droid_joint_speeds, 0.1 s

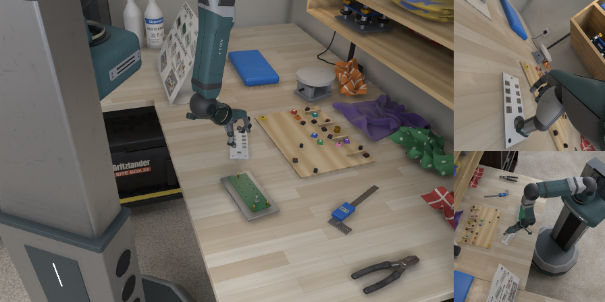R joints 31 86 106 -61 -15, 459 -233 37, 12 -25 -96, 93 -32 19, 42, tips 16 8 118, 15 87 119, 6 43 74. Torso joints 860. Base. Camera -562 -517 761, 77 25 -59, 32 -95 2

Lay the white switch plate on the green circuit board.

[0.07, 0.02, 0.00, 0.01, 0.97, 0.56, 0.000, 0.000, 0.000, 0.000, 0.000, 0.000, 0.000, 0.000, 0.000, 0.000, 0.000, 0.000, 0.00]
